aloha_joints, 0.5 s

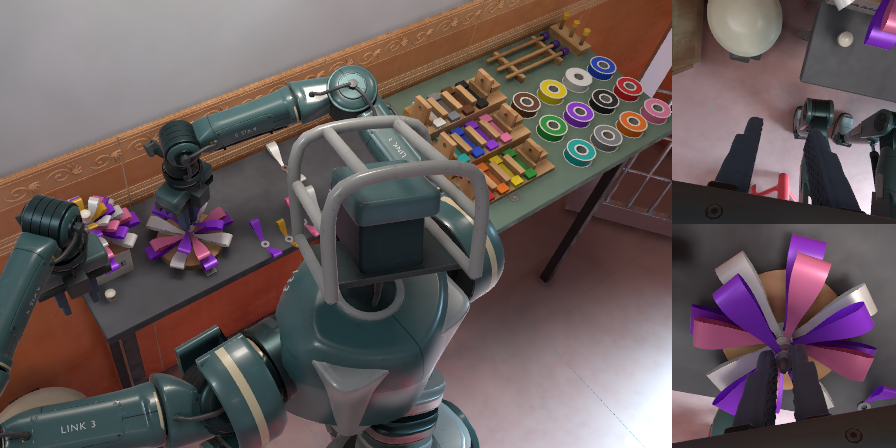R joints 108 3 -107 81 -68 78 -131, 451 51 856, 0 0 -100, 40 -92 0, 13. L joints 131 73 -109 123 -69 100 -133, 340 305 949, 1 0 -100, -6 -100 0, 35. Torso joints 254. Base. Camera -297 422 1943, 42 -44 -79, -61 -78 11
[2.284, 1.272, -1.905, 2.153, -1.212, 1.747, -2.318, 0.32, 1.893, 0.046, -1.876, 1.408, -1.195, 1.356, -2.279, 0.12, 0.254, 0.000, 0.000, 0.000]

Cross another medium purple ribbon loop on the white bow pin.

[2.283, 1.273, -1.906, 2.153, -1.213, 1.745, -2.318, 0.32, 1.866, 0.040, -1.901, 1.412, -1.214, 1.322, -2.274, 0.17, 0.255, 0.000, 0.000, 0.000]
